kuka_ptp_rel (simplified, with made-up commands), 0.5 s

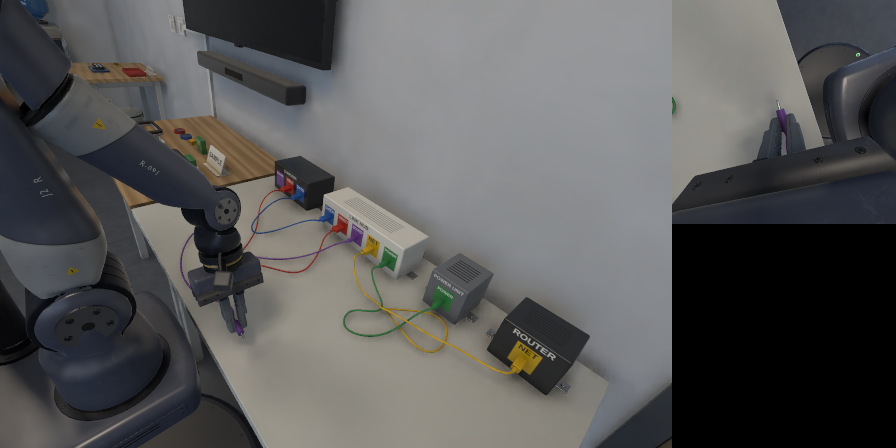R joints 2 4 135 -21 43 108, 248 -62 59, -1 -24 -97, -100 8 -1, 10. Torso joints 389. Base. Camera 95 -448 550, 58 60 -55, 76 -65 10

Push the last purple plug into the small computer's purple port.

PTP_REL {A1 -23.82, A2 8.49, A3 -11.70, A4 1.45, A5 3.57, A6 0.68}
GRIP(0.0)
